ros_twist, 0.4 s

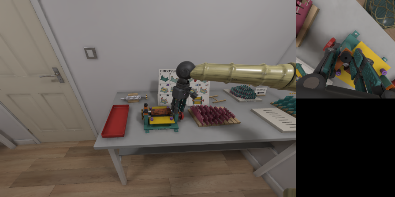R 594 -200 132, 0 0 -100, -40 91 0, 34. Base. Camera 139 -4 510, 83 -3 -55, -4 -100 0

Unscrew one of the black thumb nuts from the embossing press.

twist: {linear: {x: -0.001, y: 0.002, z: 0.001}, angular: {x: 0.00, y: 0.00, z: -1.98}}
gripper: {position: 0.034}
cmd_vel: {linear: {x: 0.000, y: 0.000}, angular: {z: 0.000}}
